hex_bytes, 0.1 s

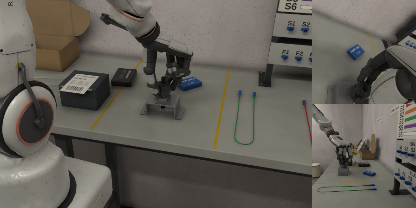R 22 471 896, 1 100 -1, 70 0 71, 35, tips 22 38 176, 34 94 178, 8 94 177, -14 57 92, -30 55 83. Camera 1418, 0 51 86, 100 0 0

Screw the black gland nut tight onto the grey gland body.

8038038068047FE8A9DBE80080E7FD8007F47FC8008008008017FF7E27FF8077EF
